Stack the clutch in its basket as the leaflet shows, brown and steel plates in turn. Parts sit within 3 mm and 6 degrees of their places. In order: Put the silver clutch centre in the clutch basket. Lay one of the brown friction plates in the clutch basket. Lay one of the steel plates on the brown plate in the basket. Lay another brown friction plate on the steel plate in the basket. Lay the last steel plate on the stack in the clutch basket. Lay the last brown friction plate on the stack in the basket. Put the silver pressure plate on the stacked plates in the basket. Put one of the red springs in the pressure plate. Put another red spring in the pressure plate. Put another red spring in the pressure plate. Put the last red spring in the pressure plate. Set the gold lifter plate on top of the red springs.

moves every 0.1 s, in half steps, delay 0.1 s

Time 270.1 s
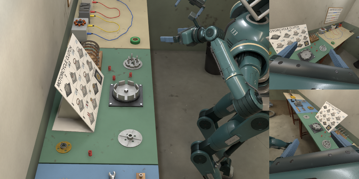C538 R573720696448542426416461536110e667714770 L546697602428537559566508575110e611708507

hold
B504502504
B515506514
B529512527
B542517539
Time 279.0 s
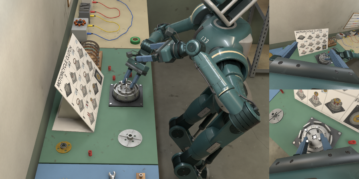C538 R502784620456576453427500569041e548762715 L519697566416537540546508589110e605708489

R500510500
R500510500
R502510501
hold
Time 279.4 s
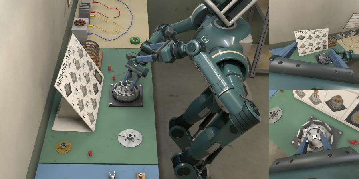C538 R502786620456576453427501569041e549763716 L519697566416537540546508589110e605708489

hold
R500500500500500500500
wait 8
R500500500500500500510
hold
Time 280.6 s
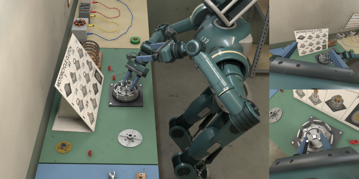C538 R502786620456576453427501569042e549763716 L519697566416537540546508589110e605708489

hold
hold
R500498500
R503488503
R504474506
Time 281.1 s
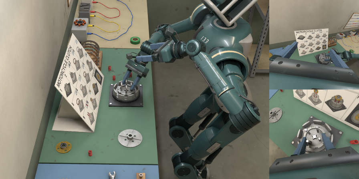C538 R502785620456576453427501569051e548763716 L519697566416537540546508589110e605708489

R505456510
R500444517500504500500
R484448530499512502500
R468462543499520502500
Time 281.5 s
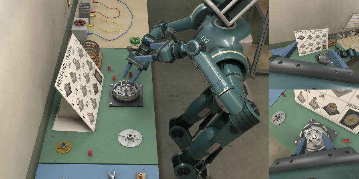C538 R501775624454576454430501572051e546759718 L519697566416537540546508589110e605708489

R449476559499528504500
R436488570499532504471
R432494574499534504500
R435494573499536504500
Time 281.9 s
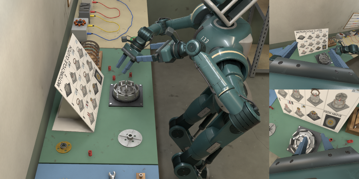C538 R488771639443574465448500586037e548756723 L519697566416537540546508589110e605708489

R434494575499536504500
R434494575498536506500
R434494575498536506500
R435494573499534504500
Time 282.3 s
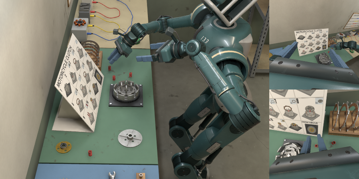C538 R474770655433572481474501596022e549755725 L519697566416537540546508589110e605708489

R438494570499532504500
R448496561500528504500
R464496544500522504500
R477496525499514502500
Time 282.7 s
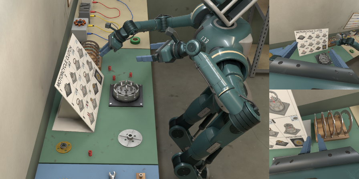C538 R462769668429570495494501600022e548754725 L519697566416537540546508589110e605708489

R489498511
R499500504
hold
hold
R492506499
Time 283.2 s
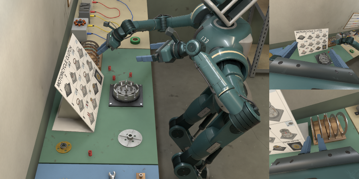C538 R461769670429570497497501600022e548754725 L519697566416537540546508589110e605708489

R484514498
R475522497
R473526498501500498492
R479520498
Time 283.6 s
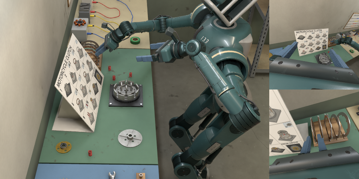C538 R458771669429570497497501600022e547754723 L519697566416537540546508589110e605708489

R487512499
R494506500
hold
hold
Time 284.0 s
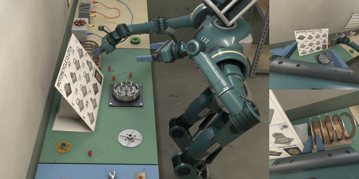C538 R454775669430571497497501600014e546755721 L519697566416537540546508589110e605708489

R500500500500500500486
hold
hold
hold
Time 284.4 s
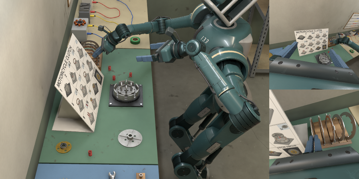C538 R454775669430571497497501600003e546755721 L519697566416537540546508589110e605708489

R500498500
R500486500
R502472501497500501500
R508456501496500499500
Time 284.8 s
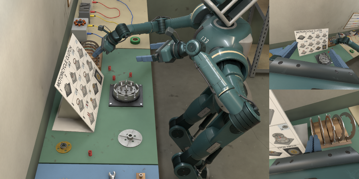C538 R454774669430571497497501600003e546755721 L519697566416537540546508589110e605708489

R520446504491500496500
R540450507483500493500
R558462510477500489500
R570474502469500486500
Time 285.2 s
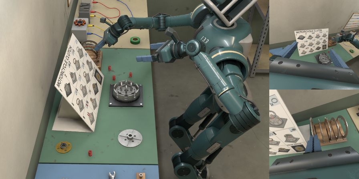C538 R459763670431572492497508600003e546752725 L519697566416537540546508589110e605708489

R574480492465500486500
R573486479465498486500
R567488466465496486500
R559492454466494489500
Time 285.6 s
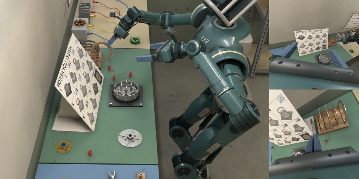C538 R475758669439574473498533595003e554753732 L519697566416537540546508589110e605708489

R553494448466492489500
R547498441463492490500
R542502437465490491500
R539504434465490491500
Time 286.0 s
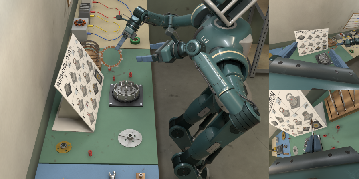C538 R487757658447569451497557582003e559757733 L519697566416537540546508589110e605708489

R539508429464490492500
R537512428464490492500
R534518430465490491500
R534524436465490491500
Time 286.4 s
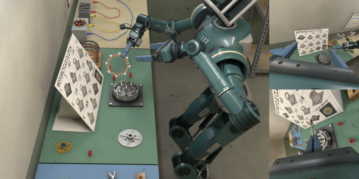C538 R495759643456556430496576564003e564766729 L519697566416537540546508589110e605708489

R530532445466494489500
R527544459466496487500
R522554470466498487500
R514558486470502488500
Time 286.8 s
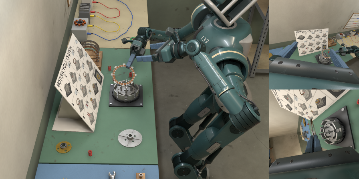C538 R502767630465537414502592539003e575778723 L519697566416537540546508589110e605708489

R510556497477502489500
R506542500484502492500
R502526501491502496500
R500514500
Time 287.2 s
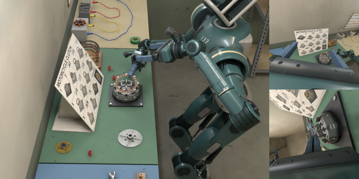C538 R504777629466526410509597524003e582781721 L519697566416537540546508589110e605708489

hold
hold
hold
R501502503500498500500
R501506503
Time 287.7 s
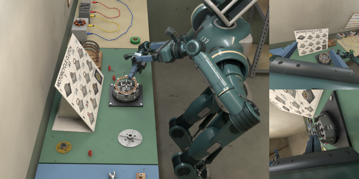C538 R504779629465525410509597523003e584782721 L519697566416537540546508589110e605708489

R499516502
R500522500
R501520498
R501516498
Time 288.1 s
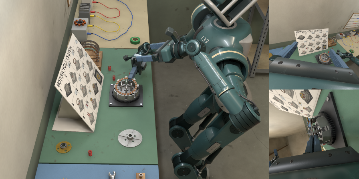C538 R504782629466525409509597523003e584782721 L519697566416537540546508589110e605708489

R500508500
hold
hold
R500500500500498500510
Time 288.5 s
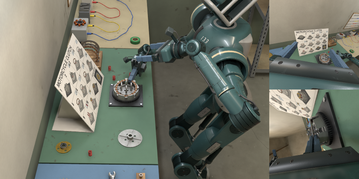C538 R504784629466525409509597523003e585783720 L519697566416537540546508589110e605708489

R500500500500498500507
hold
hold
R501498503
R502498505
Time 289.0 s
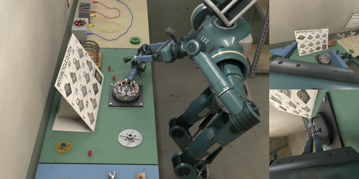C538 R504784629467525409509597523010e585783720 L519697566416537540546508589110e605708489

R505494515
R507488526502502501500
R502484539507502503500
R490484548516502504500
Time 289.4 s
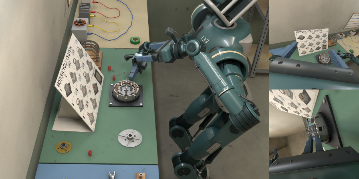C538 R505781635466527410508596525010e587780725 L519697566416537540546508589110e605708489

R476484551525502508513
R462488552531504510500
R459492550532506511500
R458494552534506511500
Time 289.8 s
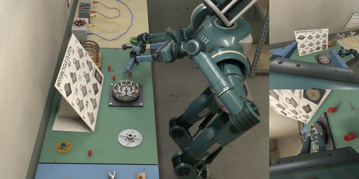C538 R498779646461543419503589545023e581773732 L519697566416537540546508589110e605708489

R458492552534504513500
R458492552534504513500
R456492552536506512500
R457490554536506512500
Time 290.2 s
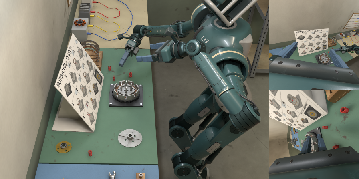C538 R489777657453558434497574567023e574766735 L519697566416537540546508589110e605708489

R457490554534506511500
R457490554534504511500
R458490552534504511500
R458488552534506511500
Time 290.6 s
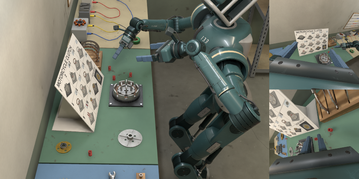C538 R481775668446568450494557582023e570762737 L519697566416537540546508589110e605708489

R457488554534506511500
R457488554534506511500
R457488556534506511500
R457488554534504511500
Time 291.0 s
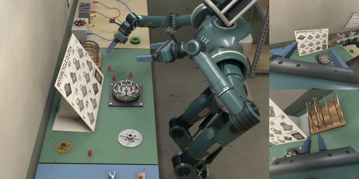C538 R471773680438573471495533594023e564757737 L519697566416537540546508589110e605708489

R461486551534504513500
R461486549532504512500
R469488541527504508500
R478492530519504505500
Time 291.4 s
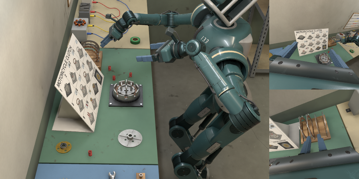C538 R462770691431572491496509600023e560754736 L519697566416537540546508589110e605708489

R487496516511502504500
hold
hold
hold
R494510498
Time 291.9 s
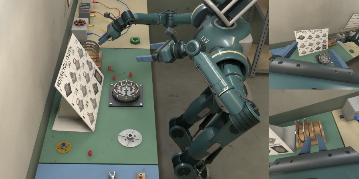C538 R460769694430571497497502600023e559753736 L519697566416537540546508589110e605708489

R486518499
R475528497
R471530497501500503490
R477526498
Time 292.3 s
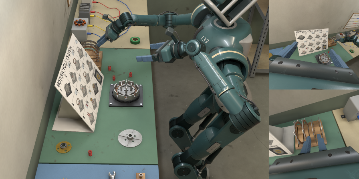C538 R456774693430571497497502600023e557755733 L519697566416537540546508589110e605708489

R486516499500500500500
R494506500
hold
hold
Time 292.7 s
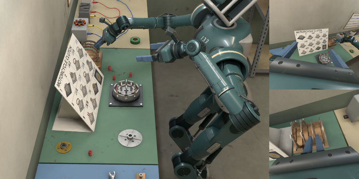C538 R453776693429571497497501600013e556755732 L519697566416537540546508589110e605708489

R500500500500500500488
hold
R500500500
hold
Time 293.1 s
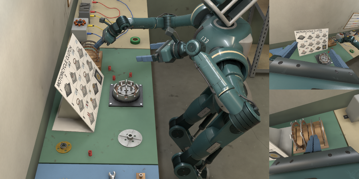C538 R453776693429571497497501600001e556755732 L519697566416537540546508589110e605708489

R500492500
R500480500
R504460500
R510438502496500500500
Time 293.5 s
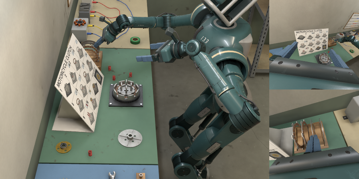C538 R454774693429571497497501600001e555755732 L519697566416537540546508589110e605708489

R523422502491502501500
R542416503487502501500
R557416503480500501500
R566416502477500499500
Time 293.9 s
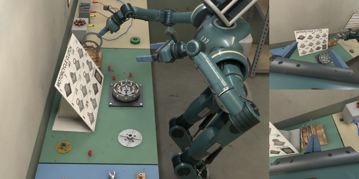C538 R462754694429569490497511599001e558749738 L519697566416537540546508589110e605708489

R569422493475500499500
R573426484473500498500
R573436468469498496500
R569454450465498495500
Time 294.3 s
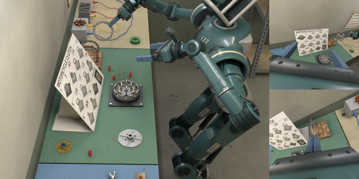C538 R478738690430567476497531595001e564744744 L519697566416537540546508589110e605708489

R562478430464498494500
R553502415464496492500
R544524405463496490500
R538536403464496488500
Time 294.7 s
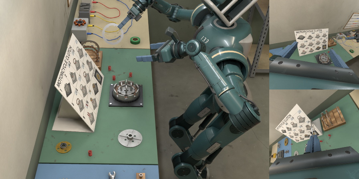C538 R489737676433562459498553585001e565747743 L519697566416537540546508589110e605708489

R534542404464494488500
R532546403463494490500
R530548402465494491500
R528548406464494492500
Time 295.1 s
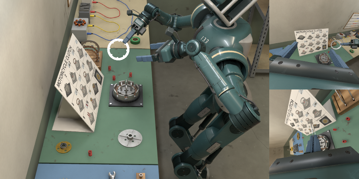C538 R496746655440554441500574567001e566759737 L519697566416537540546508589110e605708489

R526554407464494492500
R524562413465496491500
R521570424466498489500
R521578442466498489500
